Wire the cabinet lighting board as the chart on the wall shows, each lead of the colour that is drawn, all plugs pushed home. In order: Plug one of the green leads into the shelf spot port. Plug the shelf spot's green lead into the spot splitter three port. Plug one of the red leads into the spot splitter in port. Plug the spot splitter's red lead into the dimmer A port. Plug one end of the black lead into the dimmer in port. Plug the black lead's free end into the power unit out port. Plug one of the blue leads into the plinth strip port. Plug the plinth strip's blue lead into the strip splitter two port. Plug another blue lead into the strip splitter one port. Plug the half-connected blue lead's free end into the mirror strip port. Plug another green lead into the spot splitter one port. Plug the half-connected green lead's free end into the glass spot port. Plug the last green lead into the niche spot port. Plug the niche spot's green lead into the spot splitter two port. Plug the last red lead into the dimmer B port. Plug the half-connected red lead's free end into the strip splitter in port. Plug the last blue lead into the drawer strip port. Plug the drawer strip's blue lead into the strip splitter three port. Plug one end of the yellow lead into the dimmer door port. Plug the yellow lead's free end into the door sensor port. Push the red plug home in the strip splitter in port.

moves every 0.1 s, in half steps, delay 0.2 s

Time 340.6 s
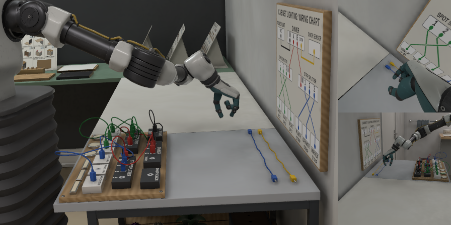C515 R546614667496599517599501516012t515528624i515566625m506543574r490540566l479539560e478555586

R571510490558524503500
R556520491551520499500
R542528493537518497500
R523538498520512497500
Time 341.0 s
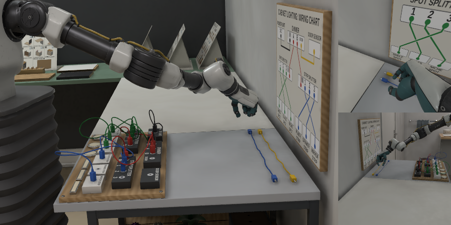C515 R561615666498586551600501502012t515528624i515566625m506543574r490540566l479539560e478556587

R509538501
R499524503
R496508501
hold
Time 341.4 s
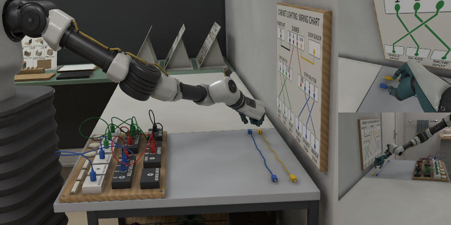C515 R566622666502579561600501496012t515528624i515566625m506543574r490540566l479539560e474565593

hold
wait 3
R494494500
hold
hold
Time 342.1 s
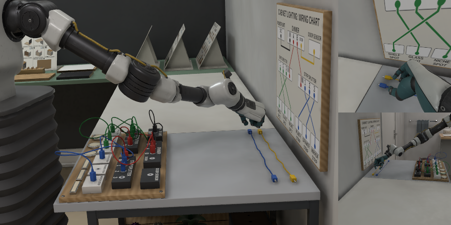C515 R566623667503579561600500495012t515528624i515566625m506543574r490540566l479539560e474566594

hold
R498506505
R498516511502498499500
R496524518502496499500
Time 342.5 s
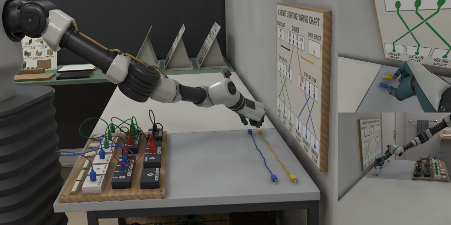C515 R566623667503579561600500495012t515528624i515566625m506543574r490540566l479539560e474566594

R498522518499496498500
R496524514499496498500
R496524512
R496524512500498500500
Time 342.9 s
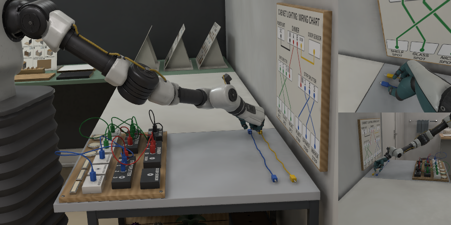C515 R567628670502579562600500498012t515528624i515566625m506543574r490540566l479539560e472569600

R496520514
R496512518
R494504524
R493498517
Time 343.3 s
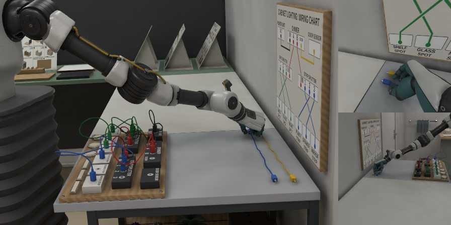C515 R567633672501579562600500499012t515528624i515566625m506543574r490540566l479539560e471570609

Rt499503500i500496500
hold
Rt499503500i500496500
Rt499504500i500496500
